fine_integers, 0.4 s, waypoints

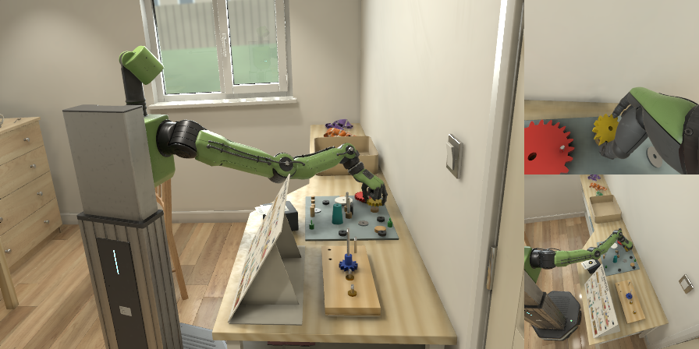R 482 -717 52, 15 -4 -99, -28 -96 0, 30, tips 15 16 124, 16 79 125, 6 44 63, -10 42 56. Base. Camera -1146 -967 737, 87 38 -32, 38 -92 -6
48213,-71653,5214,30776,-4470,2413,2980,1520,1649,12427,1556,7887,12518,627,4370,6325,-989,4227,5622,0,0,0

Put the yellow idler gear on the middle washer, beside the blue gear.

47433,-73662,11659,30309,-4285,2508,1500,1621,3661,12039,1725,5936,12139,626,4472,6243,-987,4234,5602,2,0,2
